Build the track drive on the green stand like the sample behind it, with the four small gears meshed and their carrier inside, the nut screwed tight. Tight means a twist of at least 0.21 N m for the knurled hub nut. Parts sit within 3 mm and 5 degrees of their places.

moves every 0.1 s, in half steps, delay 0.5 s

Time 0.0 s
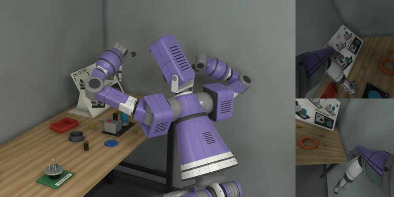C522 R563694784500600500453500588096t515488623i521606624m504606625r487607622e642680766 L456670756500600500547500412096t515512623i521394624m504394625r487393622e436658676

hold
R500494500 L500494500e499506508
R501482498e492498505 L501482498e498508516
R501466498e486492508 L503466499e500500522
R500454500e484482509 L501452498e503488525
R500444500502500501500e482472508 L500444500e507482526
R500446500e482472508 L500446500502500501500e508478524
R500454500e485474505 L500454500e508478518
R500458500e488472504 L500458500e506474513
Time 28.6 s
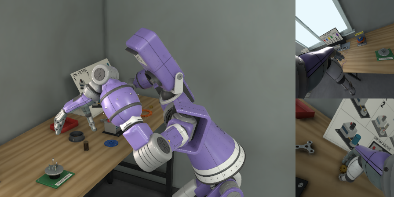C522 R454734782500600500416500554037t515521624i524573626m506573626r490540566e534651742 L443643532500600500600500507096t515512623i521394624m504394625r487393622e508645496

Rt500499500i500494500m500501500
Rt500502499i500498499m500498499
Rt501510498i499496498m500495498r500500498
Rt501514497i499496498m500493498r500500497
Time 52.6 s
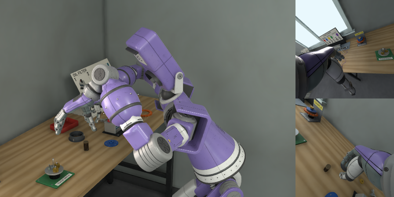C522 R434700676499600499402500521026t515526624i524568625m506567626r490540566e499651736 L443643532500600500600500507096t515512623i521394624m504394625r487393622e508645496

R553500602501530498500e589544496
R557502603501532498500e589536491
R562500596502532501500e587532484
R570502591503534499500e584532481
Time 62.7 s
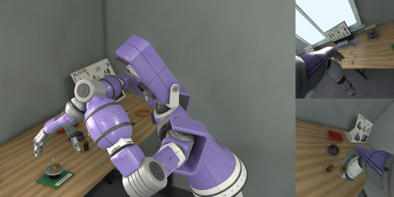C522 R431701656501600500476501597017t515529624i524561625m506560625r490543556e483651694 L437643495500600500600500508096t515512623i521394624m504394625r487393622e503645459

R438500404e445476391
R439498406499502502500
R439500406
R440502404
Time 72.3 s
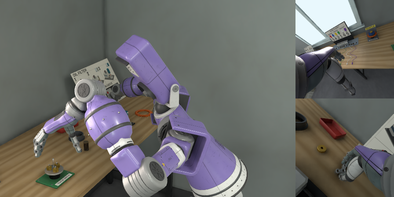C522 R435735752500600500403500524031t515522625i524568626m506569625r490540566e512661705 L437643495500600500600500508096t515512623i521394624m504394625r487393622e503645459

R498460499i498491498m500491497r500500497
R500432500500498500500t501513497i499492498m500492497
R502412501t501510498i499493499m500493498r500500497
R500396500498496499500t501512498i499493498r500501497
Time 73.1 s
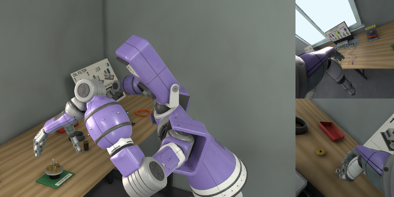C522 R434727752500600500403500524026t515525624i524566625m506567625r490541561e515661705 L437643495500600500600500508096t515512623i521394624m504394625r487393622e503645459

R476482399501494498500r500501499
R474498389498494499500
R475502392498494499500
R474500389498494499500
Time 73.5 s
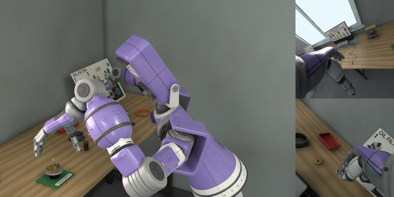C522 R434706750500600500402500521027t515524624i524565625m506567625r490542558e519660705 L437643495500600500600500508096t515512623i521394624m504394625r487393622e503645459

R475500392498494499500
R474500389498492499500
R474500389500492500500
R474500389500494500500
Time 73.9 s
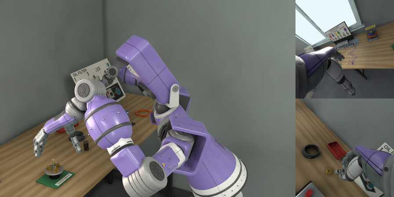C522 R429700730500600500402500517026t514524624i524565625m506567625r490543556e523660705 L437643495500600500600500508096t515512623i521394624m504394625r487393622e503645459

R476500390500494500500
R475500392498494499500
R475500392497494501500
R475500392497494501500
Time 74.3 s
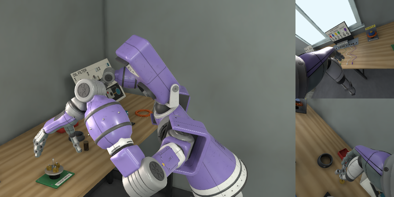C522 R424700708500600500401500513026t514524624i524565625m506567625r490543556e522659705 L437643495500600500600500508096t515512623i521394624m504394625r487393622e503645459

R474500388500494500500
R474500389500494500500e428484481 Le502500501
R475498392500494500500e425482478
R474498394500494500500e423482473
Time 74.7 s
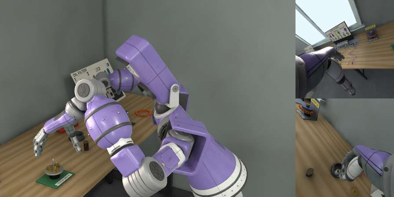C522 R418700685500600500400500509026t514524624i524565625m506567625r490543556e514658705 L437643495500600500600500508096t515512623i521394624m504394625r487393622e503645459

R476502388500494500500e417484464
R475500392500494500500e421484459
R475498392498494499500e422484453
R475500392500494500500e422484447
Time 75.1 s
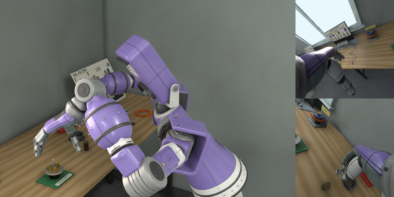C522 R413701663500600500400500505026t514524624i524565625m506567625r490543556e501656702 L437643495500600500600500508096t515512623i521394624m504394625r487393622e503645459

R476498390499494502500t503517496e423484439
R476500388499494502500
R475502392500494500500
R476508395500494500500
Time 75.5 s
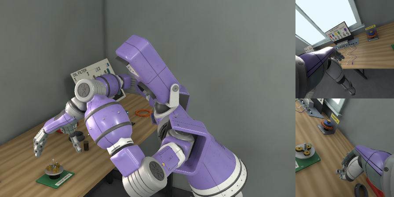C522 R408700640500600500400500501026t514524624i524565625m506567625r490543556e484652695 L437643495500600500600500508096t515512623i521394624m504394625r487393622e503645459

R477518408e447500431
R486532437499496502500 Le496506500
R494542470
R500532494
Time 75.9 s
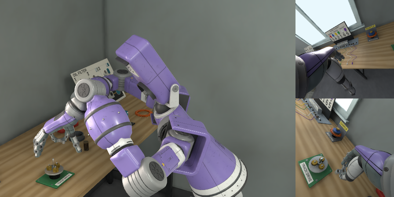C522 R402700618500600500400500497026t515524624i524565625m506567625r490543556e468649683 L437643495500600500600500508096t515512623i521394624m504394625r487393622e503645459

hold
Rt501517496
hold
hold
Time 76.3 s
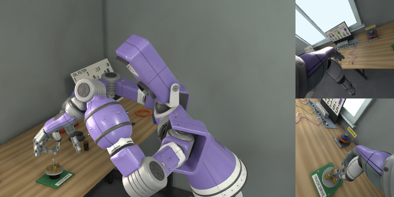C522 R398704599500600500400500493026t516525624i524565625m506566625r490543556e457650669 L437643494500600500600500508096t515512623i521394624m504394625r487393622e503645459

R499506502503504499500
R500510500504506500500
R501516498
R500520500
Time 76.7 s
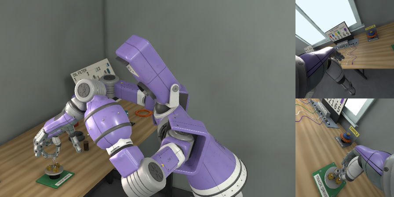C522 R398708598500600500400500493026t516525624i524565625m506566625r490543556e456652668 L437643495500600500600500508096t515512623i521394624m504394625r487393622e502645459

R499526502
R500532500e497512497
R500530500e499508497
R500526500
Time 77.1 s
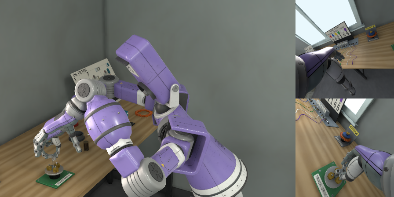C522 R398709599500600501400500495026t515525624i524565625m506567625r490543556e456652667 L437643495500600500600500508096t515512623i521394624m504394625r487393622e502645459

R500522500
R502526501
R500514500t500517496m500491497
hold
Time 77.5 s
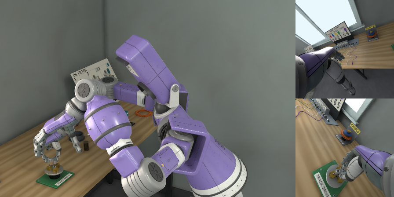C522 R398714599500600502400500495026t515525624i524565625m506567625r490543556e455655667 L437643495500600500600500508096t515512623i521394624m504394625r487393622e502646459

hold
Rt500509498i500496499m500496499
R500500500t501500500i500499500m500499500
Rt500499500i500501500m500501500
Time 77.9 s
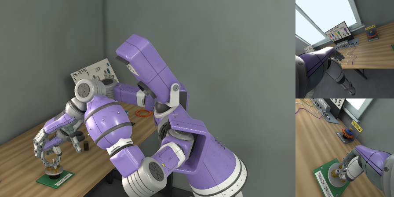C522 R398719599500600502400500495026t515525624i524565625m506567625r490543556e455657666 L437643495500600500600500508096t515512623i521394624m504394625r487393622e502645459

R500498500t500499500i499502500m500502500
R500482500t500498500i499502500m500502500
R500460500t500498500i500503500m500503500
R500432500t500493500i500510500m500508500r500499504
R500416506500502500500t500488500i500515500m500513500r500499505e506458507
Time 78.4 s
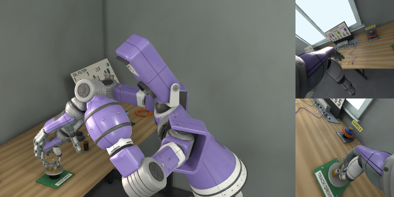C522 R398720599500600502400500495028t515523625i524566626m506567626r490543556e455657666 L437643495500600500600500508096t515512623i521394624m504394625r487393622e502645459

R502424535500504500500t500484500i500517500m500516500r500499505e521460529
R505450570t500483500i500517500m500517500r500499505e534476551
R506474596500504500500t500483500i500517500m500517500r500499505e553492569
R508492608500504500500m500513499r500499504e558504571
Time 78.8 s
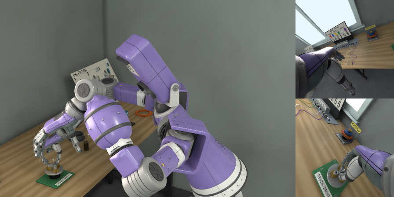C522 R398714598500600502400500495034t515521625i524569626m506571626r490543556e455655667 L437643495500600500600500508096t515512623i521394624m504394625r487393622e502645459

R508500608500504500500i500506499m500507499e564510569
R508502608501504498500e566510564
R509502611499504497500e566512557
R507500610500504500500e568512552
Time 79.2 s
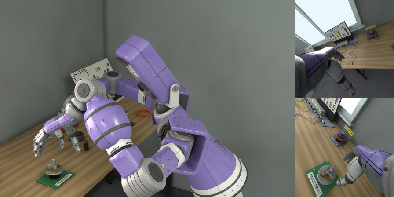C522 R398701608500600502400500497074t515502625i524591626m506591626r490541563e459649672 L437643494500600500600500508096t515512623i521394624m504394625r487393622e502645459

R509500612500504500500e568512547
R507500610500504500500e564512539
R507500610500504500500e562512534
R508500608500504500500e558512528
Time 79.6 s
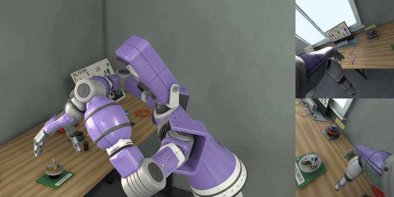C522 R400701630500600502400500500092t515494625i524600625m506600625r490540566e472650687 L437643495500600500600500508096t515512623i521394624m504394625r487393622e502646459

R507500610500504500500e553512523
R507500610500504500500e549510519
R508500608500504500500
R509502611500504500500
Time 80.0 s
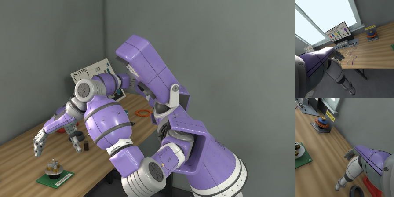C522 R402701653500600501400500503092t515494625i524600625m506600625r490540566e486653696 L437643495500600500600500508096t515512623i521394624m504394625r487393622e502645459

R508516602500504500500
R507534593500504500500
R503556570500504500500
R504574546500504500500
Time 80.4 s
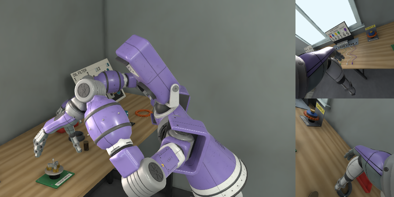C522 R404701676500600501400500506092t515494625i524600625m506600625r490540566e497655701 L437643495500600500600500508096t515512623i521394624m504394625r487393622e502645459

R503572520
R502556507500502500500
R500532500
hold
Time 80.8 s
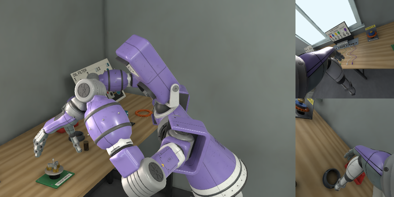C522 R406705696500600500400500508092t515494625i524600625m506600625r490540566e504657703 L437643495500600500600500508096t515512623i521394624m504394625r487393622e502645459

hold
hold
R498512489
R497524480500502500500
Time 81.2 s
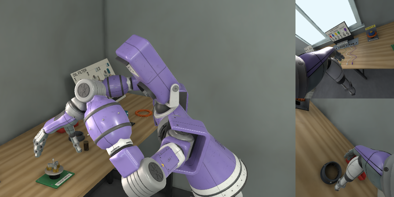C522 R406719700500600500400501510092t515494625i524600625m506600625r490540566e504658703 L437643495500600500600500508096t515512623i521394624m504394625r487393622e502645459

R497534475
R498536478
R499538485
R500536494
R500528500
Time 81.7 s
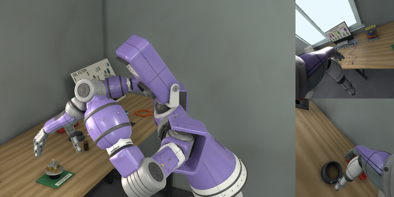C522 R406720700500600500401500510092t515494625i524600625m506600625r490540566e504659703 L437643495500600500600500508096t515512623i521394624m504394625r487393622e502645459

R500520500
R500510500
hold
hold
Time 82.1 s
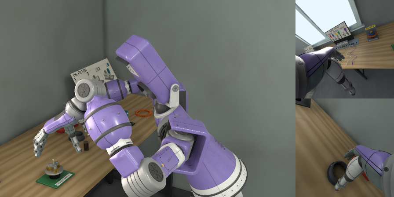C522 R406727695500600500401500511092t515494625i524600625m506600625r490540566e501660703 L437643495500600500600500508096t515512623i521394624m504394625r487393622e502645459

Rt500501499i500496500m500497500
Rt500503499i500494500m500495500
Rt500503499i500495500m500494500
Rt500505500i500495500m500495500
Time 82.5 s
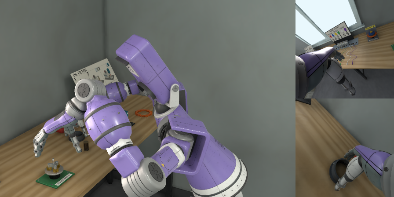C522 R406731695500600500401500511092t515494625i524600625m506600625r490540566e500661702 L437643495500600500600500508096t515512623i521394624m504394625r487393622e502645459

Rt500507500i500494500m500495500
Rt500507500i500494500m500495500
Rt500506500i500494500m500495500
Rt500501500i500499500m500495500
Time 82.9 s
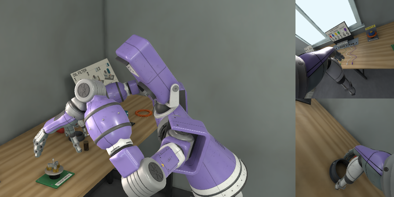C522 R406731695500600500401500511085t515496624i524595625m506597625r490540566e500661702 L437643495500600500600500508096t515512623i521394624m504394625r487393622e502645459

Rt500503500i500499500m500499500
Rt500514501i499494501m500495500r500500499
Rt501526499i499488500m500491499r500500497
Rt502533496i499484499m500486498
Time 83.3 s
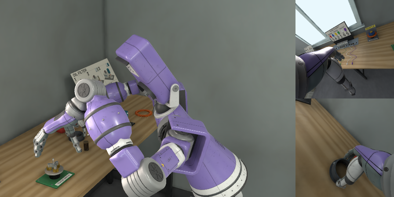C522 R406731695500600500401500511073t515502624i524589625m506590625r490540566e500661702 L437643495500600500600500508096t515512623i521394624m504394625r487393622e502645459

R500498500t502531496i499483499m500485498r500500497
R500480500500502500500r500500497
R500456500
R500426500500508500500r500501497
R500406500500512500500
R498388495500516500500r500501497
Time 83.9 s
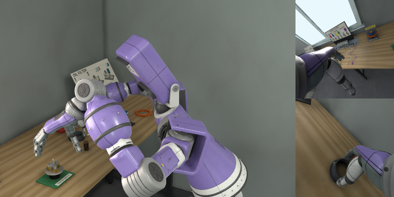C522 R406731695500600500401500511069t515505624i524589625m506589625r490540563e500661702 L437643495500600500600500508096t515512623i521394624m504394625r487393622e502645459

R499388485500518500500
R498408454500520500500e484480496 Le502500501
R496432421500522500500i498483499r500501498e467480492
R492462398501524498500e450482485
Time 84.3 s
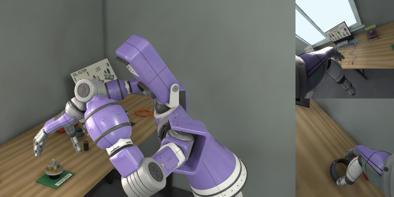C522 R406723695500600500401500513068t515505624i525589625m506589625r490541560e502659703 L437643495500600500600500508096t515512623i521394624m504394625r487393622e502645459

R492486386501524498500e440484477 Le499500502
R492498381500522500500e432482472
R495500385500522500500e424482463
R494500382500522500500e417482453
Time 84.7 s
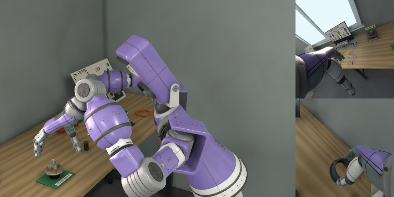C522 R405702691500600500403500526068t515505624i525589625m506589625r490542557e503656703 L437643495500600500600500508096t515512623i521394624m504394625r487393622e502645459

R494500382500522500500e414480444
R494500382498522499500e413482435
R494498382498522499500e413484424
R494500382501522498500e418484417
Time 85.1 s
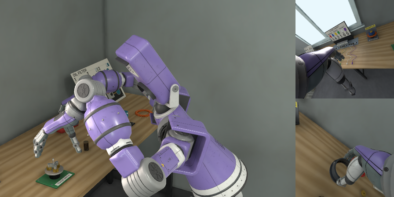C522 R404697669500600500409500542068t515505624i524589625m506589625r490543555e491653699 L437643495500600500600500508096t515512623i521394624m504394625r487393622e502645459

R494500382501522498500e420486405
R493500384500520500500e429492400
R494500382500520500500e436492392
R494506386500520500500e446494389
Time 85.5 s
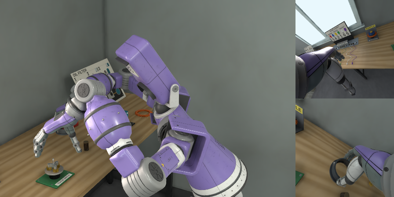C522 R402697645500600500417500556068t515505624i524589625m506589625r490543555e474649688 L437643495500600500600500508096t515512623i521394624m504394625r487393622e502645459

R495514400500520500500e460490397
R496530432500512500500e476498429
R498542465500506500500e487510461
R499532491
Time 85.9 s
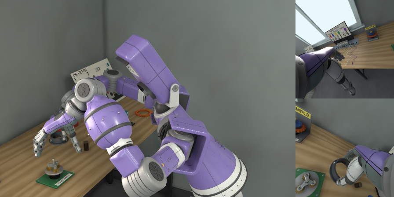C522 R401697621500600500427500568068t515505624i524589625m506589625r490543555e457646669 L437643495500600500600500508096t515512623i521394624m504394625r487393622e503645459

R500512500
hold
hold
R501506498500506500500
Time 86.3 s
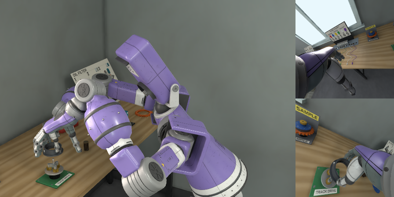C522 R400700600500600500436500577068t515505624i524588625m506589625r490543555e448645648 L437643494500600500600500508096t515512623i521394624m504394625r487393622e502645459

R501514498500510500500
R501530498500508500500
R500542500
R501540498
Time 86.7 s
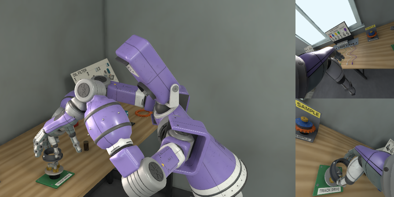C522 R400705599500600500437500577068t515505624i524588625m506589625r490543555e448647647 L437643495500600500600500508096t515512623i521394624m504394625r487393622e502645459

R501528498
R500524500
R502522501
R502518501500498500500
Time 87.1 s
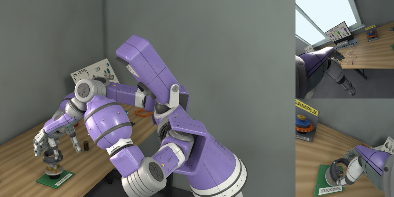C522 R400708599500600500440500580068t515505624i524588625m506589625r490543555e447649646 L437643495500600500600500508096t515512623i521394624m504394625r487393622e502645459

R500508500500494500500
R500504500500492500500
R500506500500492500500
R500502500500494500500e501492503
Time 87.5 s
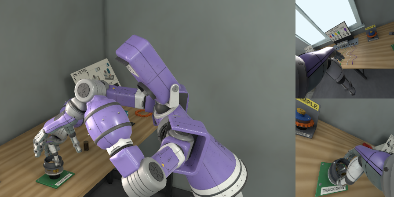C522 R400715599500600500441500580068t515505624i524588625m506589625r490543555e446653645 L437643495500600500600500508096t515512623i521394624m504394625r487393622e502645459

R500500500500494500500
hold
hold
hold
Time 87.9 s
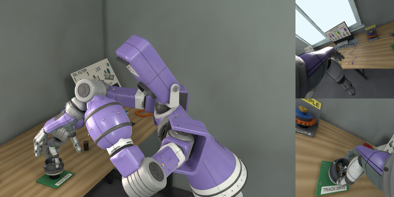C522 R400717599500600500438500578068t515505624i524588625m506589625r490543555e447654646 L437643495500600500600500508096t515512623i521394624m504394625r487393622e502645459

R500510500500502500500
R500518500500504500500
R500516500500504500500
hold
